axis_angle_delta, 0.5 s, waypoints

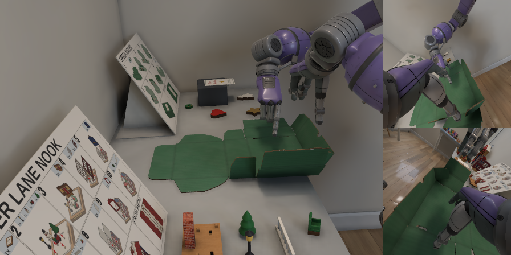R 496 -106 840, 0 0 -100, 14 99 0, 71, tips 15 -12 123, 15 104 124, 6 43 76, -10 39 69. L 457 75 959, 3 -13 -99, -12 98 -14, 96, tips 15 12 123, 24 -104 125, 6 -106 125, -10 -40 66. Base. Camera 707 864 1273, 2 -92 -40, -100 1 -7

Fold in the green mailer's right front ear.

right position: -1.8 -0.8 0.2; rotation: 0.43 -0.22 -0.87 2.3; gripper: 5.6; thumb: 0.0 1.2 0.1; index: 0.0 -1.2 0.1; middle: 0.0 0.0 -0.1; ring: 0.0 0.0 -0.2
left position: 0.9 -1.6 -2.9; rotation: 0.95 0.30 0.00 1.6; gripper: 8.1; thumb: 0.0 -1.2 0.1; index: 0.0 1.2 0.0; middle: 0.0 1.4 0.0; ring: 0.0 0.0 0.0
